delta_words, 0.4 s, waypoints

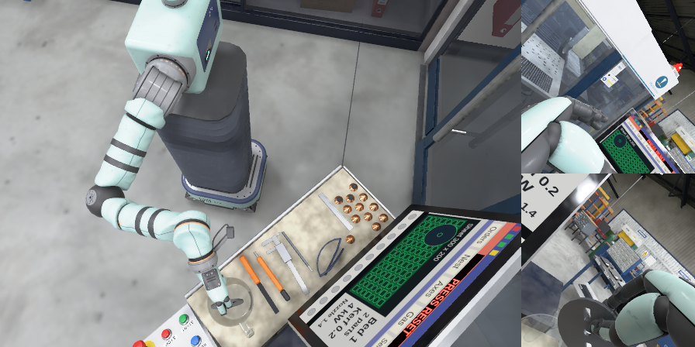R -84 882 -3, 13 93 -36, 31 -38 -87, 0, tips 15 35 104, 18 48 105, 4 47 104. L 132 613 744, -15 -8 -99, -98 -14 16, 81, tips 13 10 103, 18 -89 104, 3 -89 105. Camera 1111, 0 94 34, 100 0 0

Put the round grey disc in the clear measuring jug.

R right 6 down 110 near 16 tipaway 18 tipleft 6t501506498i500496499m500499499 L right 0 tipaway 0
